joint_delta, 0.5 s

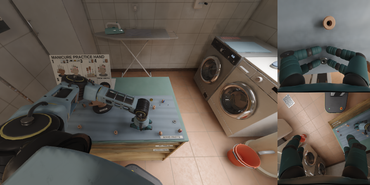R joints 0 133 35 114 -37 96 131, 333 -241 456, 0 0 -100, 0 100 0, 112, tips 19 -66 131, 19 66 131, -19 66 131, -19 -66 131. L joints 62 47 -97 116 -120 74 5, 356 147 6, 0 0 -100, 36 -93 0, 8, tips 19 12 109, 19 -12 109, -19 -16 109, -19 16 109. Torso joints 755. Base. Head 29 49. Camera 121 37 632, 58 31 -75, 48 -88 0

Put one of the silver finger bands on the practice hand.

L500499500499499499500492t500494499i500507498m500504497r500495497 B500500500
